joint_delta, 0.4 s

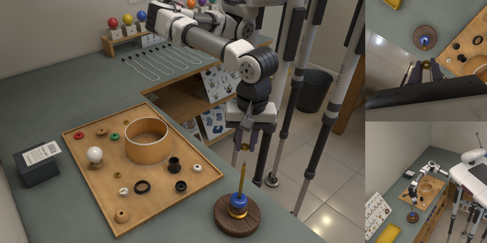R joints -28 108 -91 96 -73 88 46, 362 511 269, 0 0 -100, 97 -23 0, 23. Torso joints 666. Base. Camera 580 1016 762, -10 -78 -61, -99 14 -3

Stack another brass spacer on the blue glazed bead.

R485495493474495499488495 B500500500
